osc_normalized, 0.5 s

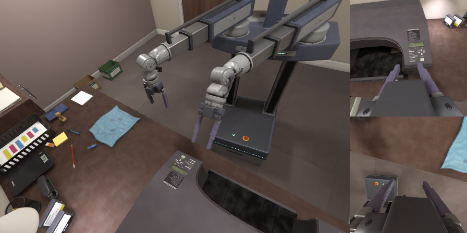R 582 -408 185, 0 0 -100, 0 -100 0, 80. L 755 -109 257, 71 -6 -70, -8 -100 0, 49. Camera 1033 12 791, -51 -38 -77, -44 89 -15

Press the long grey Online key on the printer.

[0.001, 0.000, 0.000, 0.000, 0.000, 0.000, -1.00, -0.063, 0.021, 0.012, -0.006, -0.023, -0.001, -1.00]
